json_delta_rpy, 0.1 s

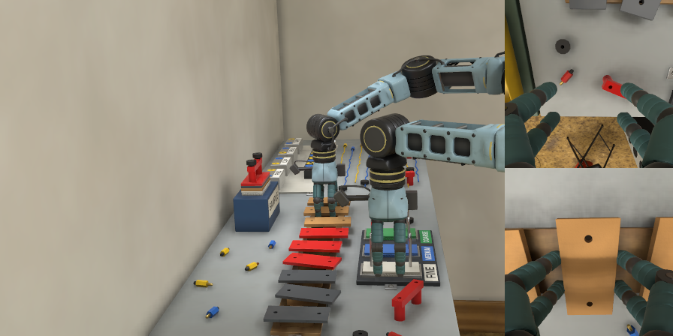R 555 -247 31, 0 0 -100, 1 -100 0, 51, tips 19 -34 131, 19 34 131, -19 34 131, -19 -33 131. L 385 364 133, 0 0 -100, 1 -100 0, 65, tips 19 40 131, 19 -41 131, -19 -41 131, -19 40 131. Base. Camera 366 1543 596, 20 -95 -24, -98 -19 -6

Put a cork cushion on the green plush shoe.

{"right": {"position": {"x": -0.6, "y": 0.2, "z": 0.9}, "grip": 0.32}}
